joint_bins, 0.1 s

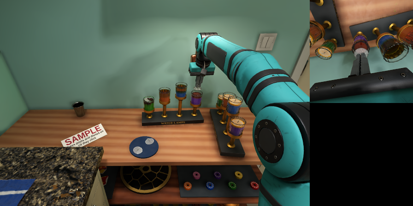R joints 2 12 80 0 75 -2, 835 -31 217, 23 -1 -97, 2 100 0, 2. Base. Camera 46 242 609, 85 -5 -53, -8 -100 -2

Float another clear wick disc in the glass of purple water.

128 128 128 128 128 128 0 128 128 128
